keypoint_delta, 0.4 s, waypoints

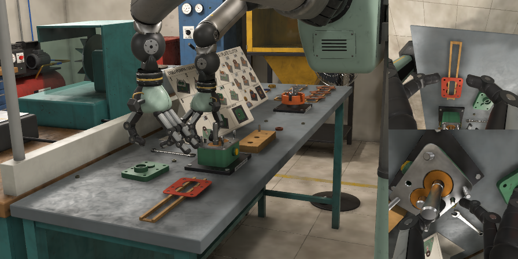R 18 422 1535, -6 100 2, -91 -5 -41, 23, tips 0 -23 144, 23 99 132, 0 18 147, -23 102 130. L -109 331 1137, -1 100 0, -90 -1 43, 40, tips 0 30 129, 23 -100 131, 0 -28 130, -23 -100 131. Base. Camera 511, -1 25 97, 100 4 0

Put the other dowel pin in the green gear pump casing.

R505443507496501499504501502t500501501i500504496m500500500r500500500 L500500500496500502504500498t500500500i500497497m500500500r500497497 B500500500
